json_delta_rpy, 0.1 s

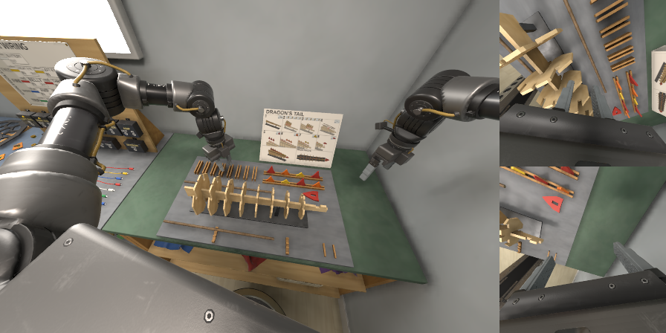R 640 -260 285, 0 0 -100, 71 -70 0, 110. L 531 282 224, 3 -15 -99, 88 -46 9, 32. Base. Camera 125 27 729, 63 23 -74, 34 -94 0

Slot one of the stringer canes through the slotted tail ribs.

{"left": {"position": {"x": 1.4, "y": 23.2, "z": -2.7}, "rotation": {"roll": -0.2, "pitch": 0.6, "yaw": 3.4}}}
